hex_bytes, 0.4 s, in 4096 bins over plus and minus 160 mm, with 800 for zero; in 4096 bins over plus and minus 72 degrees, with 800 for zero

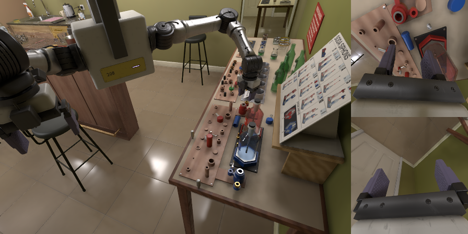R -301 266 287, 0 100 0, 90 0 44, 94. L 313 592 831, 0 100 1, 56 1 -83, 53. Base. Camera 751, -7 65 76, 99 10 0

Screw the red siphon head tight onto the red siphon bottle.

8008008008008008000008CB73B9457FB7F9B93707800800800
